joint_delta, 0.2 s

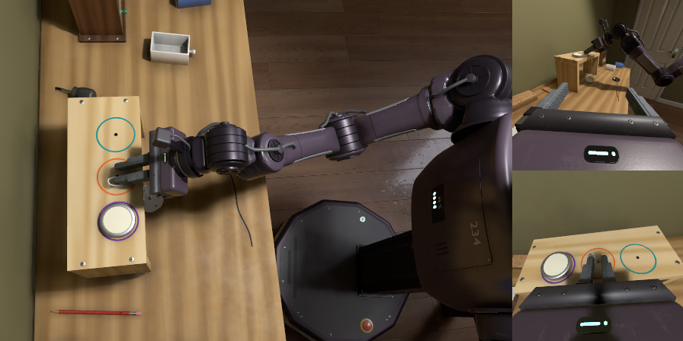R joints 32 0 -24 98 17 -72 2, 688 -68 197, 83 9 -56, 11 -99 0, 14. L joints -26 47 36 115 -60 40 -139, 428 271 192, 47 -88 -7, -88 -47 2, 110. Torso joints 681. Camera 574 163 988, -15 -31 -94, -99 -3 17

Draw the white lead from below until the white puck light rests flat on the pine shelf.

R488505504528497480495500 L500500501501500500500500
